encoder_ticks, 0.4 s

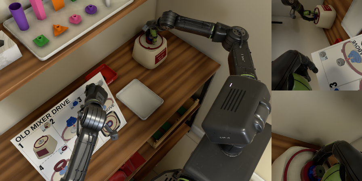R joints 88 62 -85 83 60 -69 56, 589 -434 143, 1 3 -100, 87 -49 -1, 47, tips 14 13 124, 24 75 125, 7 76 124, -10 42 56, -22 42 51. L joints 92 48 -70 116 76 -60 -28, 512 94 294, 69 5 -72, -8 100 0, 30, tips 15 -15 124, 15 -78 126, 7 -43 74, -10 -40 66, -21 -39 60. Torso joints 434. Base. Camera 75 409 1144, 32 -45 -84, -80 -60 1
3044,2751,1078,2993,2730,1268,2688,47,14,13,124,24,75,125,7,76,124,-10,42,56,-22,42,51,3095,2590,1256,3363,2909,1365,1731,30,15,-15,124,15,-78,126,7,-43,74,-10,-40,66,-21,-39,60,434,0,0,2048

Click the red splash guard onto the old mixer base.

3048,2753,1082,2999,2731,1260,2685,33,19,60,109,21,52,119,6,54,117,-11,42,57,-21,42,52,3096,2591,1257,3367,2908,1364,1734,30,15,-15,124,15,-78,126,7,-43,74,-10,-41,66,-21,-39,59,434,0,0,2048
